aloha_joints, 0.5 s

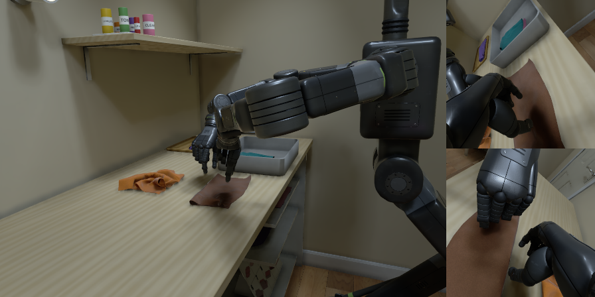R joints 86 5 -101 58 116 -48 -44, 533 101 869, 0 0 -100, 8 100 0, 28, tips 15 17 124, 15 77 125, 6 43 74, -9 41 66, -21 39 60. L joints 78 57 -92 111 85 -42 -29, 439 155 871, 17 4 -99, -22 97 0, 28, tips 15 -17 125, 15 -76 125, 6 -43 74, -10 -40 66, -22 -39 60. Torso joints 294. Base. Camera 77 1053 1191, 38 -89 -24, -92 -39 -2
[1.358, 0.988, -1.603, 1.938, 1.489, -0.738, -0.501, 0.29, 0.015, -0.017, 0.125, 0.015, -0.076, 0.125, 0.006, -0.043, 0.074, -0.010, -0.040, 0.066, -0.022, -0.039, 0.060, 1.497, 0.084, -1.757, 1.009, 2.023, -0.829, -0.771, 0.29, 0.015, 0.017, 0.124, 0.015, 0.077, 0.125, 0.006, 0.043, 0.074, -0.009, 0.041, 0.066, -0.021, 0.039, 0.060, 0.294, 0.000, 0.000, 0.000]

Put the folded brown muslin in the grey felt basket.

[1.337, 0.898, -1.599, 1.903, 1.523, -0.743, -0.643, 0.29, 0.015, -0.018, 0.124, 0.015, -0.076, 0.125, 0.007, -0.044, 0.075, -0.010, -0.040, 0.066, -0.021, -0.039, 0.060, 1.444, -0.053, -1.686, 0.789, 2.058, -0.955, -0.993, 0.29, 0.015, 0.017, 0.124, 0.015, 0.078, 0.125, 0.006, 0.043, 0.074, -0.010, 0.041, 0.066, -0.021, 0.039, 0.059, 0.294, 0.000, 0.000, 0.000]
